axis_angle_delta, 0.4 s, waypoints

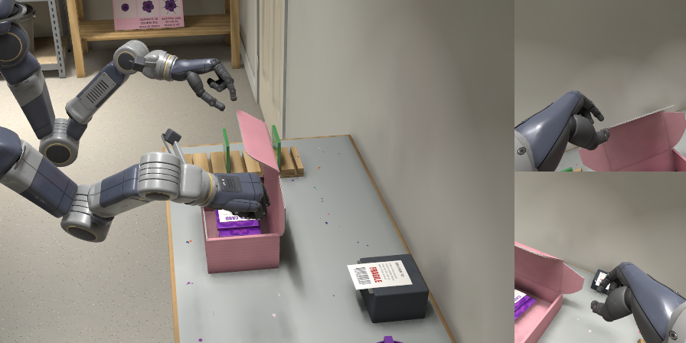R 567 -235 249, 26 40 -88, 96 0 28, 8, tips 15 30 124, 15 63 125, 6 44 75, -10 40 66, -22 39 60. L 557 105 308, 55 -46 -70, -79 -4 -61, 8, tips 15 -30 125, 15 -63 125, 7 -43 74, -10 -40 66, -21 -39 60. Base. Camera 426 -1377 1041, 11 84 -53, 99 -13 0

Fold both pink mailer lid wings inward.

right position: 5.4 2.8 -0.5; rotation: 0.61 0.78 -0.13 14.8; gripper: 0.8; thumb: 0.0 0.0 0.0; index: -0.1 0.1 0.0; middle: 0.0 0.0 0.0; ring: 0.0 0.0 0.0; little: 0.0 0.0 0.0
left position: 5.2 8.4 -4.0; rotation: -0.21 0.98 -0.03 24.9; gripper: 0.8; thumb: 0.0 0.0 0.0; index: 0.0 0.0 0.0; middle: 0.0 0.0 0.0; ring: 0.0 0.0 -0.1; little: 0.0 -0.1 -0.1
base: 0.0 0.0 0.0
